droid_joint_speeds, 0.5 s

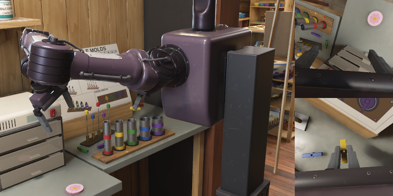R joints 95 58 -113 89 -47 3 -89, 594 -296 89, 35 21 -91, 52 -85 0, 14. L joints 140 75 -134 113 -74 32 137, 424 288 240, 2 -41 -91, -13 90 -41, 110. Torso joints 811. Base. Camera -532 1008 654, 60 -75 -29, -78 -63 -1

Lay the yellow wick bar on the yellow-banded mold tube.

[0.13, -0.09, 0.23, 0.66, -0.41, -0.48, 1.06, 1.00, 0.00, 0.00, 0.00, 0.00, 0.00, 0.00, 0.00, 0.00, -0.001, 0.000, 0.000, 0.000]
